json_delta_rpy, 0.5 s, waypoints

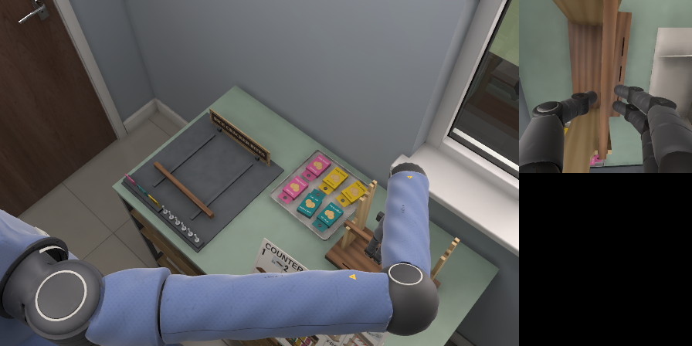R 714 -626 177, -7 1 -100, -97 22 7, 27, tips 0 -25 176, 15 24 178, -15 24 178. Base. Camera 18 -694 1620, 43 31 -85, 52 -85 -4

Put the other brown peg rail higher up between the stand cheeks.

{"arm": {"position": {"x": -12.3, "y": 29.5, "z": 31.9}, "rotation": {"roll": 0.1, "pitch": 0.1, "yaw": 0.5}, "grip": 0.20, "thumb": {"thumb_x": 0.0, "thumb_y": -1.5, "thumb_z": 0.0}, "index": {"index_x": 0.0, "index_y": 1.5, "index_z": 0.0}, "middle": {"middle_x": 0.0, "middle_y": 1.5, "middle_z": 0.0}}, "base": {"forward": 0.0, "left": -0.1, "turn_left": 0.0}}
